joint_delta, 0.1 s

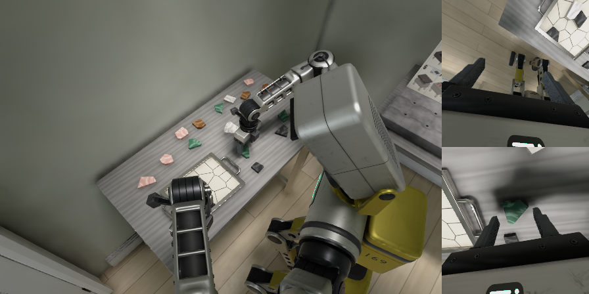R joints 92 56 -111 114 83 -72 71, 390 -237 849, 0 0 -100, -22 -98 0, 65. L joints -28 130 46 121 -54 81 -126, 339 218 1081, 0 0 -100, 0 -100 0, 110. Torso joints 395. Base. Camera 179 394 1766, 26 -51 -82, -89 -46 0

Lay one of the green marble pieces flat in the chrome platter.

R499505500501499500508500 B500500500
